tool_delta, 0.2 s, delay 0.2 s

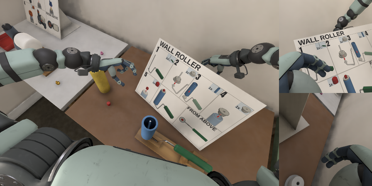R 341 478 383, -3 100 -1, -70 -1 72, 59, tips 13 4 105, 20 75 105, 5 76 105, -8 34 55. L -44 388 281, 61 68 -41, -74 29 -61, 49, tips 13 -8 105, 20 -70 105, 5 -70 106, -8 -34 55. Base. Head 13 61. Camera 597, 0 87 48, 100 0 0

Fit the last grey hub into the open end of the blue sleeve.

R495498542501498501501t500500500i500500499m500499500r500500500 L500500500500500500501t500500500i500500500m500500500r500500499 B500500500
